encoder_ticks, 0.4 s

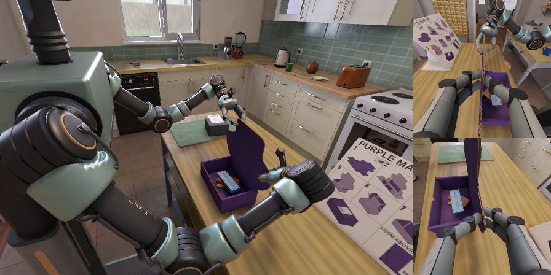R joints 28 14 94 63 -98 25, 579 -145 1029, 21 74 -64, 98 -18 12, 0, tips 0 -8 145, 12 6 146, -12 7 146. L joints 38 10 83 78 -102 29, 579 90 1107, 1 -91 -41, -100 -2 2, 0, tips 0 9 145, 12 -6 146, -12 -6 147. Torso joints 753. Base. Camera 205 -537 1473, 30 80 -52, 94 -34 3
2363,2210,3113,2764,936,2335,0,0,-8,145,12,6,146,-12,7,146,2475,2159,2991,2938,883,2377,0,0,9,145,12,-6,146,-12,-6,147,753,0,0,2048

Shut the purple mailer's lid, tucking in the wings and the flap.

2345,2219,3136,2775,953,2328,0,0,5,138,12,-5,141,-12,-3,142,2394,2180,3116,2941,951,2266,0,0,-5,138,12,3,141,-12,6,141,753,0,0,2048
